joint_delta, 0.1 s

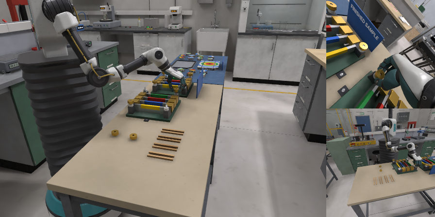R joints 14 15 95 0 -75 25, 511 -357 934, 0 1 -100, 91 -41 0, 24, tips 15 29 124, 21 68 126, 4 67 125, -12 62 121, -28 64 109. Torso joints 459. Base. Camera -121 -1361 1381, 43 79 -43, 87 -49 -1

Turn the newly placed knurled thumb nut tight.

R546424424285429748485t501512497i499490497m500497499r500501500l500500500 B500500500
